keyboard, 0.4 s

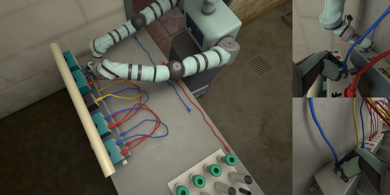R -348 859 459, -72 69 -7, 46 39 -80, 3, tips 16 28 103, 15 49 105, 6 38 53. L -315 709 377, -61 75 -26, 49 10 -86, 2, tips 16 -29 104, 14 -49 105, 6 -38 52. Base. Camera 912, -2 94 34, 100 2 0

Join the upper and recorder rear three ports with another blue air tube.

R> d1 thumb 1 -21 9 index -3 22 10 L> d1 w3 thumb 2 22 9 index -3 -23 11
